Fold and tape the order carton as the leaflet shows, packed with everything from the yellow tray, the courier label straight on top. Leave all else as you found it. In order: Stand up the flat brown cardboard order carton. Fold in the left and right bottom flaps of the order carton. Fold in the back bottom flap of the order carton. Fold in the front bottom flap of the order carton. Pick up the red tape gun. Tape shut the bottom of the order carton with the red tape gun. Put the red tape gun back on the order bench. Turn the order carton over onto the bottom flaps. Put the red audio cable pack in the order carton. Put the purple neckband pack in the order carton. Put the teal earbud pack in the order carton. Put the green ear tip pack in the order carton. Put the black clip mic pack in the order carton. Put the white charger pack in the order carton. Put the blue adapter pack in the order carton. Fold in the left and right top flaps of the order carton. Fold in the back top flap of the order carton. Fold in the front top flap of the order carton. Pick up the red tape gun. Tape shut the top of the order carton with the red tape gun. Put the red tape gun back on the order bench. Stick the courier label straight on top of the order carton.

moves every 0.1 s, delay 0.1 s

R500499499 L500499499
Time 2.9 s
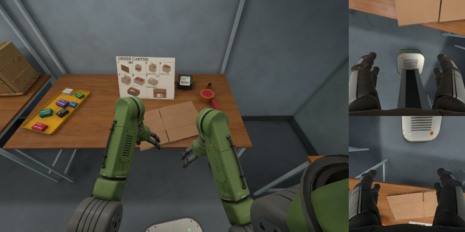C550 R525649318500600500402500482126t518426647i518574647m482574647r482426647e545614249 L461650333500600500598500518126t518574647i518426647m482426647r482574647e450610260

B502498501
R500500499 B509493503
B518486505
B527478507
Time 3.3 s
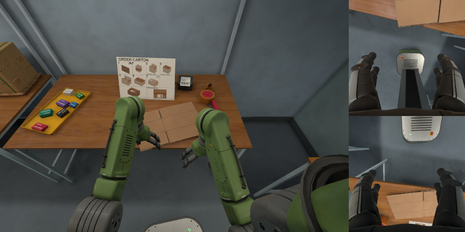C550 R525648318500600500402500482126t518426647i518574647m482574647r482426647e545614249 L462650334500600500598500518126t518574647i518426647m482426647r482574647e451610261

B535472509
B542467511
B547463513
B550461514
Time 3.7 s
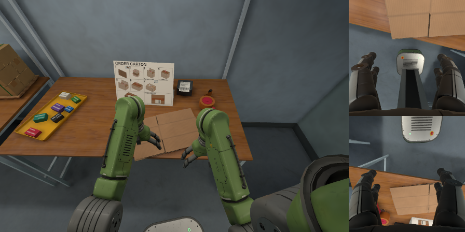C550 R525649318500600500402500482126t518426647i518574647m482574647r482426647e543614246 L462650333500600500598500518126t518574647i518426647m482426647r482574647e449610258

B551460515
B552460514
B550461514
B547463513
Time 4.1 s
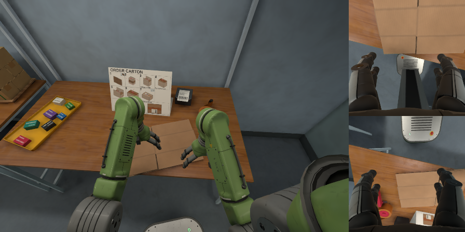C550 R525649318500600500402500482126t518426647i518574647m482574647r482426647e543614245 L461650333500600500598500518126t518574647i518426647m482426647r482574647e448610257

B542466512
B536471510
B529477508
B520485505
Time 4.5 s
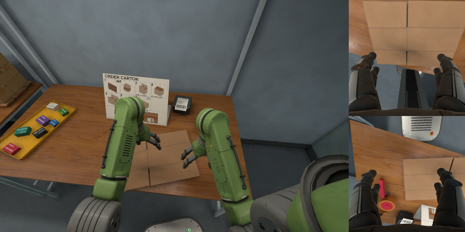C550 R525649317500600499402500482126t518426647i518574647m482574647r482426647e543613245 L461650332500600499598500518126t518574647i518426647m482426647r482574647e448610257

B511492503
hold
hold
hold
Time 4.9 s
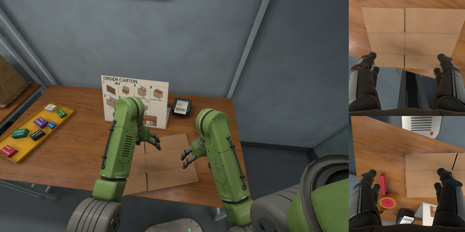C550 R525649317500600500402500482126t518426647i518574647m482574647r482426647e545613247 L461650332500600500598500518126t518574647i518426647m482426647r482574647e450610259

hold
L501501502
hold
hold
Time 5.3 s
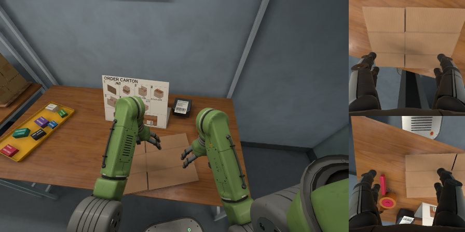C550 R525649318500600500402500482126t518426647i518574647m482574647r482426647e545614249 L461650333500600500598500518126t518574647i518426647m482426647r482574647e450610260

hold
hold
hold
hold
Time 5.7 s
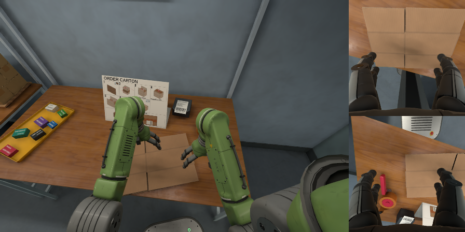C550 R525649317500600500402500482126t518426647i518574647m482574647r482426647e545614249 L461650333500600500598500518126t518574647i518426647m482426647r482574647e450610260

L497501500500499501500
L492503500500498504500
L486505500501498507500
L481507499501497510500
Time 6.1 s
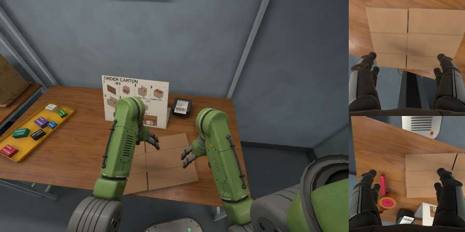C550 R525649318500600500402500482126t518426647i518574647m482574647r482426647e545614248 L459651333496600500598504520126t518574647i518426647m482426647r482574647e450610260

L474509499501496513500
L468509499502495516500
L463508499503495519500e499503494
L458506499503495522500e499503493
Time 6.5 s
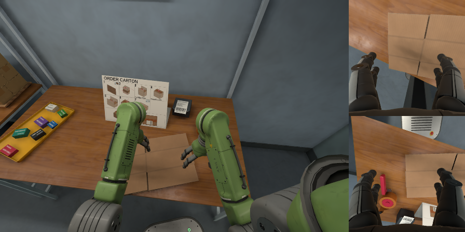C550 R525649318500600500402500482126t518426647i518574647m482574647r482426647e545614249 L446655333476597501594523526126t518574647i518426647m482426647r482574647e450612259

L453503498504495525500e499504493
L450499497505496528500e499505492
L449492497505497531500e499505491
L450485498506499534500e499506491
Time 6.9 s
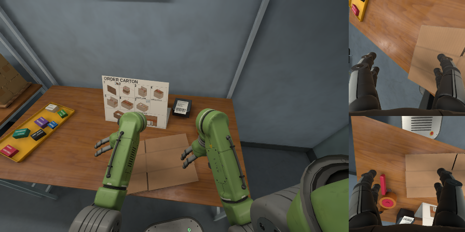C550 R525649317500600500402500482126t518426647i518574647m482574647r482426647e545614248 L425656333442581504577554534126t518574647i518426647m482426647r482574647e449614255

Re500501500 L454478500506502536500e499505490
Re500502500 L460471503506505538500e499505489
Re500502500 L468465507506509539500e499506487
Re500502500 L480462511505513540500e498507486
